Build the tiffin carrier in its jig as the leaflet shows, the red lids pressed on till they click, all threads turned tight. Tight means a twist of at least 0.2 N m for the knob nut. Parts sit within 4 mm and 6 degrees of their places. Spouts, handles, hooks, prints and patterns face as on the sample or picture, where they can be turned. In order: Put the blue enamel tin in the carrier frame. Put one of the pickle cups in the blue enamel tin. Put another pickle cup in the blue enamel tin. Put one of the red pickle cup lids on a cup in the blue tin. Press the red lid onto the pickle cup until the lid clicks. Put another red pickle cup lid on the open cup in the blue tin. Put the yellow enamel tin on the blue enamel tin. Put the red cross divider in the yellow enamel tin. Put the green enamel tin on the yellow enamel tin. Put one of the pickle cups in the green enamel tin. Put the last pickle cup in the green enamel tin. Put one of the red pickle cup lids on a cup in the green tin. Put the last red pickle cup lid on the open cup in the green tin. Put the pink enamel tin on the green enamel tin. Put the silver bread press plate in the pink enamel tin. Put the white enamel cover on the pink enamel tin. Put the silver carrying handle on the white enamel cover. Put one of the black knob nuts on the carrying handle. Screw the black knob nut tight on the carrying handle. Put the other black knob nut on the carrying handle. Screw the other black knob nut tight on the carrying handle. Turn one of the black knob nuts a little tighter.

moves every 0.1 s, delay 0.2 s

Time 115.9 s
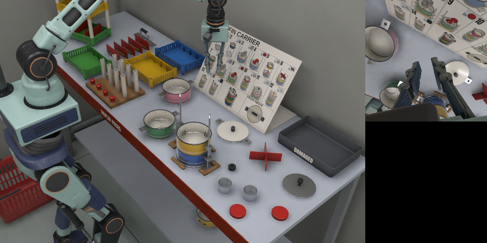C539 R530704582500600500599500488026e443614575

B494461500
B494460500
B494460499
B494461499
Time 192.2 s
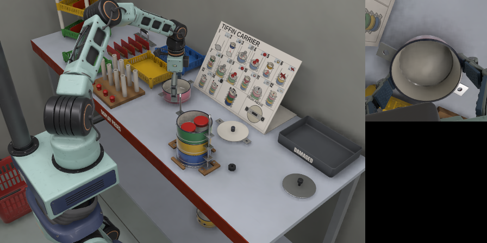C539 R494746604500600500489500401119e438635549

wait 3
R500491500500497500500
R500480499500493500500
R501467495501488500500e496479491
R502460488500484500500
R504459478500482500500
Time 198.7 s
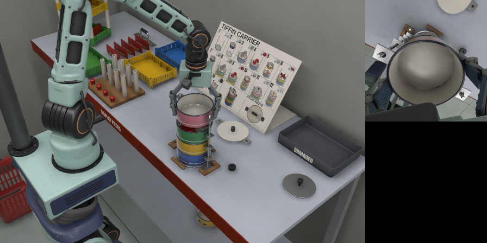C539 R510704512500600500599500490119e441584491

hold
R500502499
R500504499
R500506499
R500509499
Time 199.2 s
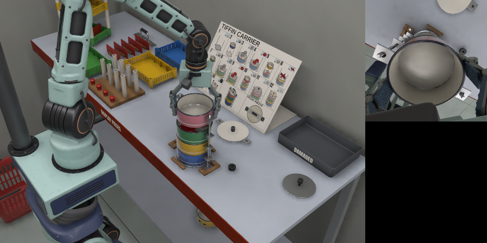C539 R510704512500600500599500490119e441584491

R500511499
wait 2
R500510499
R500508499
R500507499
R500506499
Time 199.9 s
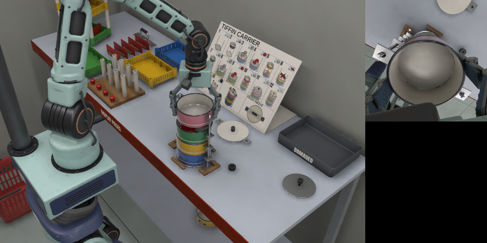C539 R510704512500600501599500490119e441584491

R500505499
R500503499
R500502499
R500501499
hold
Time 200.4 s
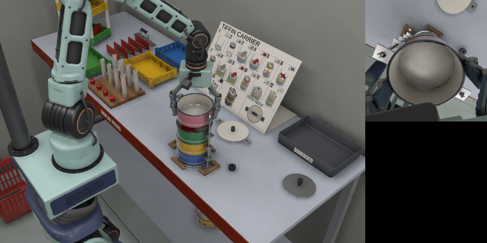C539 R510704512500600500599500490119e441584491

R500502499
R500504499
R500507499
R500509499
R500511499
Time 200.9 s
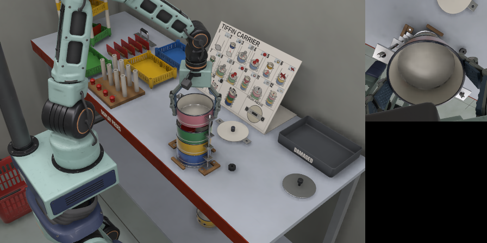C539 R510704512500600500599500490119e441584491

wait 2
R500509499
R500508499
R500506499
R500505499
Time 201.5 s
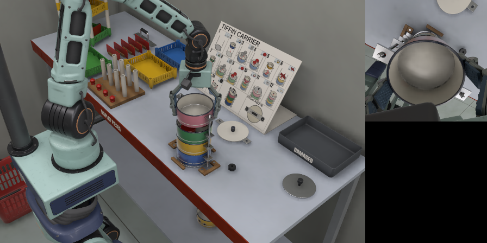C539 R510704512500600501599500490119e441584491

R500504499
R500502499
hold
hold
R500503499
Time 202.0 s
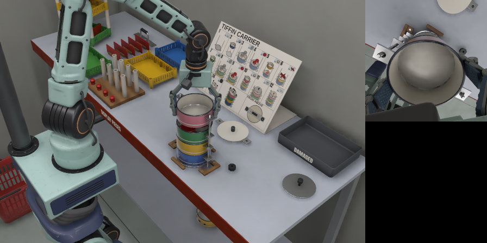C539 R510704512500600500599500490119e441584490

R500506499
R500508499
R500510499
R500511499
hold
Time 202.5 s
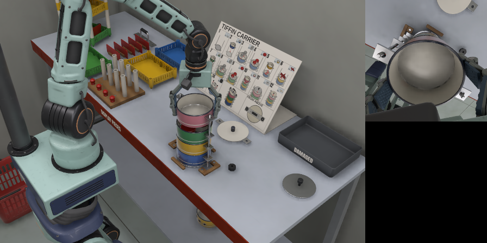C539 R510704512500600501599500490119e441584491

hold
R500506499
R500503499
R500500499
R500499500
R500498500
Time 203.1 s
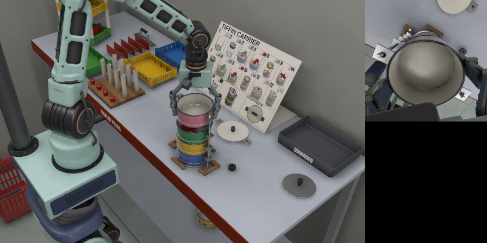C539 R510704512500600500599500490119e441584490

hold
R500499501
hold
hold
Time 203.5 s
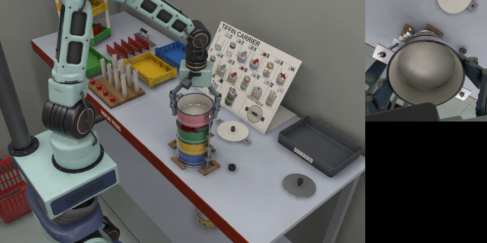C539 R510704512500600500599500490119e441584490

hold
R500500500
R500502500
R500503500
R500504500
R499505500
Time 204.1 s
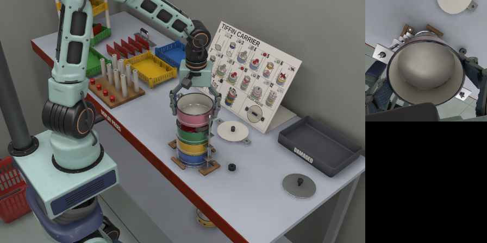C539 R510704512500600500599500490119e441584491

R499505499
R500504499
R500504499
R500505499
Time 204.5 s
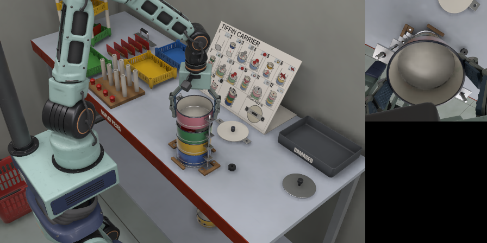C539 R510706512500600500599500490119e441584491

R500505500
R500505500
R500505500
R500503500
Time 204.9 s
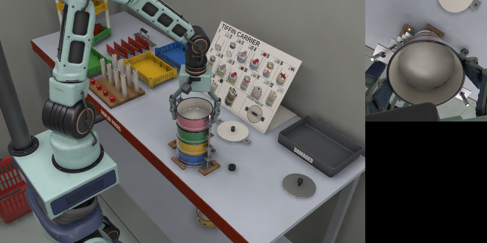C539 R510708512500600500599500489119e442585493

R500499500
hold
hold
hold
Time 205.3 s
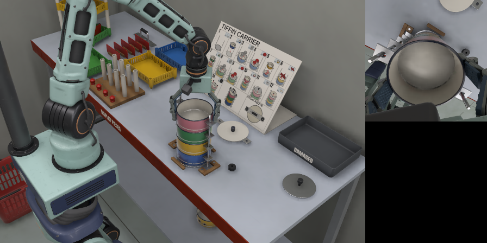C539 R510709512499600500599501489119e443585493

hold
hold
R500500500500500500519
hold
hold
